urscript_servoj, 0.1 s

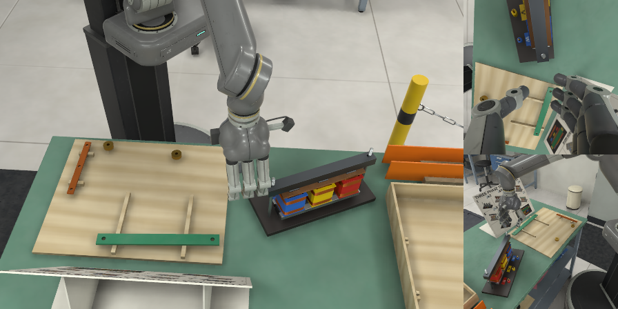R joints 12 36 -14 82 -11 74 -14, 643 -232 982, 2 0 -100, 82 -57 2, 45, tips 0 -35 176, 30 33 179, 0 33 178, -30 33 178. Torso joints 720. Base. Camera 1080 -723 1795, -46 48 -75, 72 70 1
servoj([0.2177, 0.6214, -0.2431, 1.4284, -0.1899, 1.2887, -0.2448])
rq_move(180)
set_thumb([0.000, -0.035, 0.176])
set_index([0.030, 0.033, 0.179])
set_middle([0.000, 0.033, 0.178])
set_ring([-0.030, 0.033, 0.178])
set_torso([0.720])
set_base([0.000, 0.000, 0.0000])

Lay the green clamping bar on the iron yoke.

servoj([0.2864, 0.6234, -0.2633, 1.4376, -0.1784, 1.2903, -0.2768])
rq_move(179)
set_index([0.030, 0.032, 0.178])
set_ring([-0.030, 0.032, 0.178])
set_base([0.000, 0.000, 0.0001])
